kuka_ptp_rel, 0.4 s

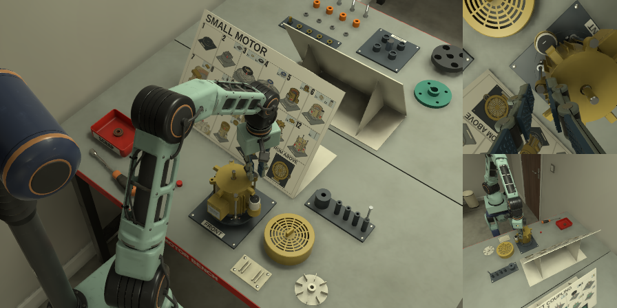R joints -29 29 -22 102 14 51 114, 508 101 180, 0 0 -100, -92 40 0, 20. Torso joints 428. Base. Camera -235 -498 1458, 45 42 -78, 69 -72 1

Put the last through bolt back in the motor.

PTP_REL {A1 -0.26, A2 -2.71, A3 -0.83, A4 -2.01, A5 -1.47, A6 4.49, A7 0.33}
